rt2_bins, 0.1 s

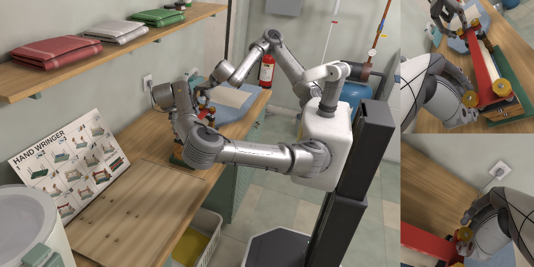R 615 -146 1058, 0 -2 -100, 98 -22 0, 29, tips 15 29 134, 26 74 135, 7 73 134, -11 47 60. L 636 104 1057, -1 2 -100, -12 99 2, 30, tips 15 -28 134, 25 -75 136, 7 -74 135, -11 -47 60. Base. Camera 164 1111 1747, 28 -79 -54, -93 -35 3

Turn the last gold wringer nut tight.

0 128 128 128 129 129 166 183 128 128 128 128 128 128 128 128 128 128 128 130 128 128 128 128 128 166 179 128 128 128 128 129 127 128 128 128 128 129 131 128 128 128
